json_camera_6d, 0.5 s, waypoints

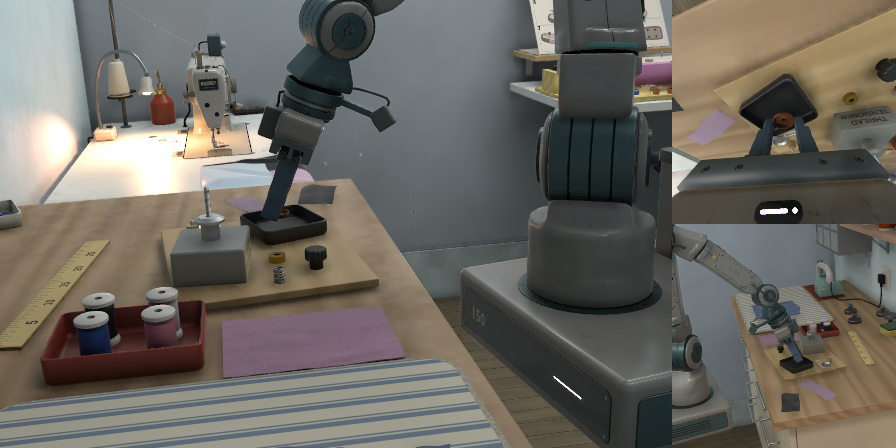R -74 -23 977, -33 89 30, -7 30 -95, 30. Camera 310, -5 -95 -30
{"arm": {"position": [-0.074, -0.023, 0.977], "rotation": [0.941, 0.337, 0.042, -0.065, 0.300, -0.952], "gripper": 0.030}}

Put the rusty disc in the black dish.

{"arm": {"position": [-0.075, -0.008, 0.981], "rotation": [0.941, 0.336, 0.044, -0.063, 0.301, -0.952], "gripper": 0.028}}
